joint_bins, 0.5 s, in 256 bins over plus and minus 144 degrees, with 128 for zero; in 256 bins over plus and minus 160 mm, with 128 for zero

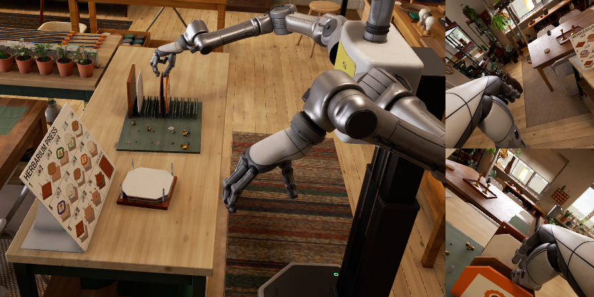R joints 33 75 -47 86 57 -29 30, 709 -567 184, 19 0 -98, 98 2 19, 10, tips 16 38 135, 26 64 135, 7 64 135, -11 43 71. L joints 127 130 -102 99 -87 80 -172, 403 614 514, 0 0 -100, -97 -26 0, 104, tips 9 10 133, 25 -112 135, 6 -113 135, -11 -113 131. Torso joints 833. Base. Camera 507 1358 1107, -3 -83 -55, -100 0 6

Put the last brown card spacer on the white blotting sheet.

127 127 128 127 126 129 128 25 128 128 128 128 128 128 128 128 128 128 128 128 128 128 128 128 128 128 128 255 128 128 128 128 128 128 128 128 128 128 128 128 128 128 128 128
